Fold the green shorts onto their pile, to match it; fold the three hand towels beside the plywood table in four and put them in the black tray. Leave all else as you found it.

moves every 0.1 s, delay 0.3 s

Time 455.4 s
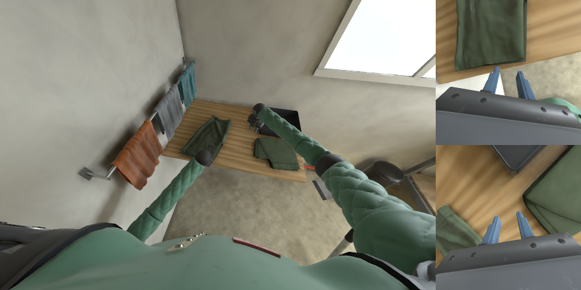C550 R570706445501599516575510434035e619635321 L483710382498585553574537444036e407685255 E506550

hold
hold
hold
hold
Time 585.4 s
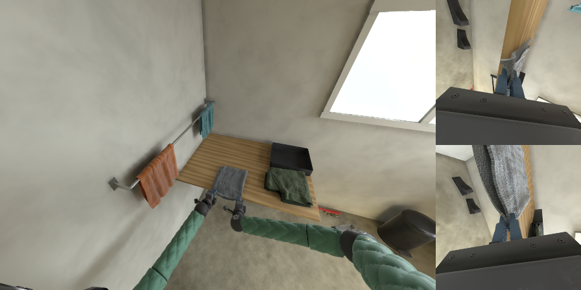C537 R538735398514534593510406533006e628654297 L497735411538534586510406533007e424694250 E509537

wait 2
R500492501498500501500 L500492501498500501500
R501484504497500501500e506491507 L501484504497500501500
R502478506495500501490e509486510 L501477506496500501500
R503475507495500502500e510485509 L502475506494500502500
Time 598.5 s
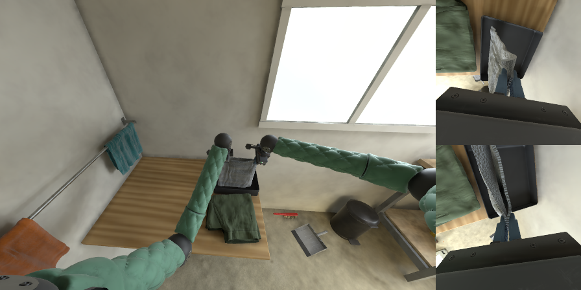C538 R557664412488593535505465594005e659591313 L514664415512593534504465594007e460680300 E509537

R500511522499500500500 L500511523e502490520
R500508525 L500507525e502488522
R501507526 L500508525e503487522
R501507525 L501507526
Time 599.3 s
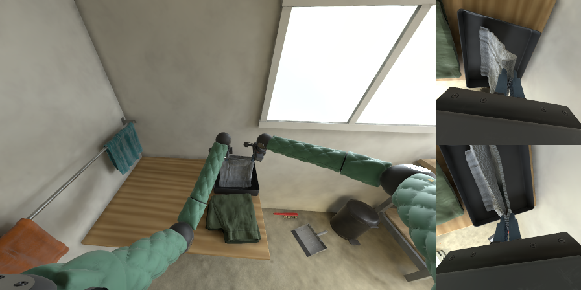C538 R558675431487594532504468595005e649596320 L515675433512594531504469595007e461674309 E509537

R500516519503500499500e479510512 L500516520
R500516519503500500500e479512511 L500517519502500499500
R500517517502500500500 L500517517503500499500
R501516516502500499500 L500516516503500500500
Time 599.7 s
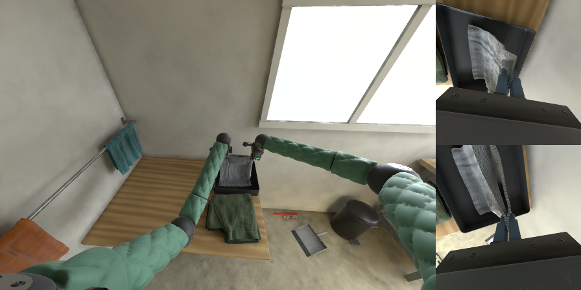C538 R558683442488593534504466594005e641600325 L515683444512594533505466594007e462671314 E509537

R500515516502500499500 L500515516502500500500
R501514515502501500500 L500514515502500500500
R500514515502501500500 L500514515502500500500
R500514513502500500500 L500514514502500500500
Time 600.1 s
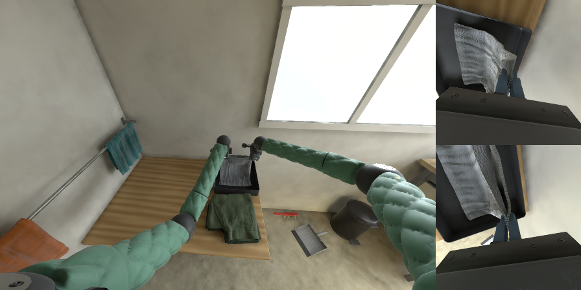C538 R559691449488592537504463593005e635604328 L516691451512592536504463593007e462669316 E509537

R499513512502500500500 L499513513502500499500
R499513512502500499500 L499512511e501488514
R500511511502500499500 L500511510502500500500
R500510510502500500500 L499511510
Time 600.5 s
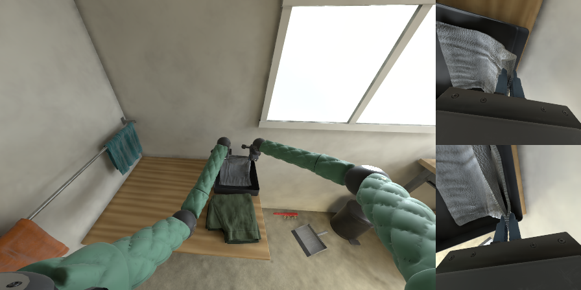C538 R559698456488591539505461592005e629608330 L516698458512591538504461592007e463667319 E509537

R500510508 L500511509
R500508507 L500508508502500500500
R499507505502500499500 L500507506
R499503503
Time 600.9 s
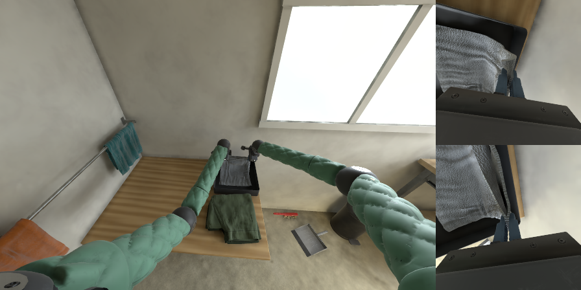C538 R560703460488590541505459591005e625610331 L516703462512591540504459591007e463665321 E509537

L499499500
hold
R499497498
hold
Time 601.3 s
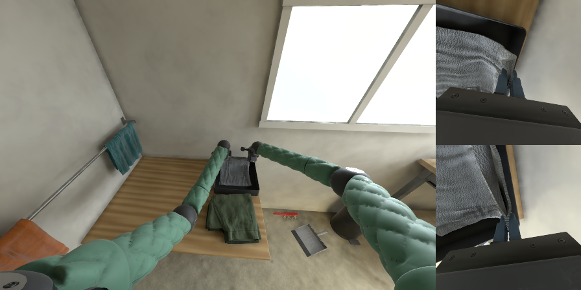C538 R560706462488590542504458591005e621612332 L517706464512590541504458591007e464664322 E509537

R499498498 L499498498
R498498494501500500500 L498498494501500499500
R498498488502500500500e499501500 L498499489502500499500
R498498484503500500500e503502497 L498499484503500500500
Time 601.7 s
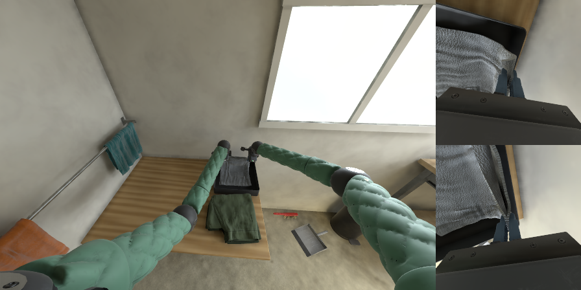C538 R560706462488590542504458591005e621612332 L517706464512590541504458591007e464664323 E509537

R498498482503500500500 L498498482503500500500
R498501479502500500500 L497500480503500500500
R497501479502500500500 L497502479503500500500
R497504478 L498505479
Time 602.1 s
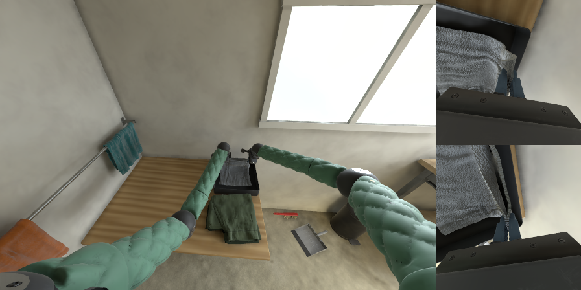C538 R560706457488588545504455589005e627612329 L517706459513589544504455589007e462669316 E509537

R497509477 L498509478500500500500
R497513477 L497512477499500500500e496507491
R498514477499500500500 L497514477499500500500
R498515477497500500500 L497517477498500500500
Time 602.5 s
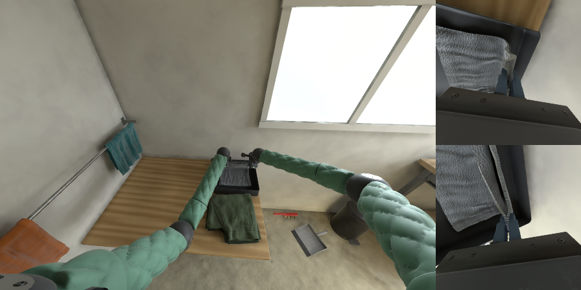C538 R559708449488588547504454588005e632613326 L516708451513588546504453588007e461674310 E509537

R497516478496500500500 L499516479496501500500
R498518479495500500500e493507501 L498518479494500500500
R498519480494500500500 L498518481494500500500
R498517482493500500500 L498518482493500500500
